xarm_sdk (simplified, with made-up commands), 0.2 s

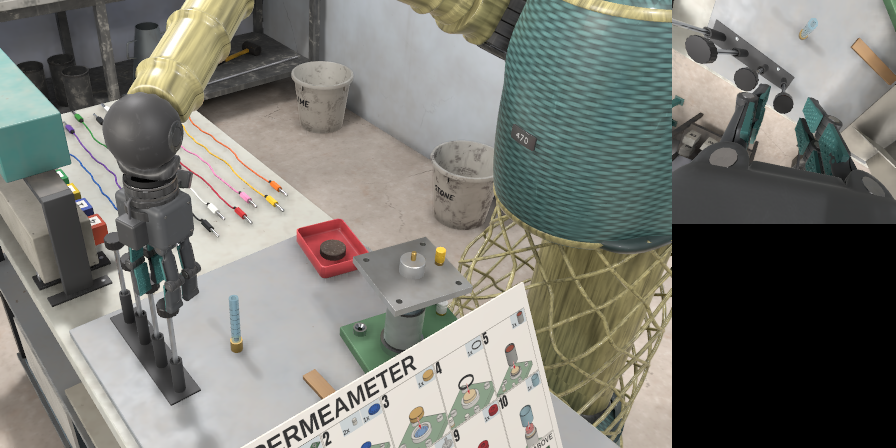R 887 70 228, 0 -1 -100, -44 90 0, 46. Base. Camera 1047 772 840, -41 -69 -59, -87 49 4
arm.set_servo_cartesian([886.9, 69.8, 227.5, -179.8, -0.3, -153.6])
arm.set_gripper_position(346)
base.move(0.0, 0.0, 0.0)

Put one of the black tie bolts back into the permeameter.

arm.set_servo_cartesian([886.3, 70.8, 224.0, -179.6, 0.0, -153.4])
base.move(0.1, 0.0, 0.0)
